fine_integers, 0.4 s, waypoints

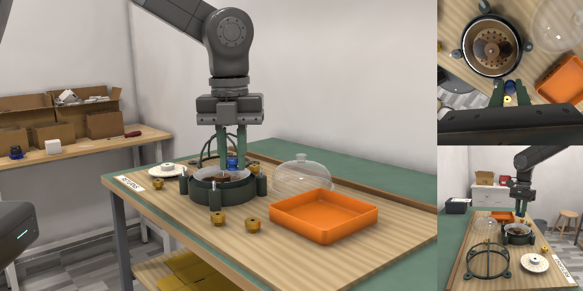R 577 77 94, 0 1 -100, 99 -11 0, 21. Camera 616 -608 298, -9 97 -24, 100 8 -5
57718,7663,9440,-23388,-20885,-101,2077

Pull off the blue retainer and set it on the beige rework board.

59007,4466,4470,-23429,-20949,-28,10
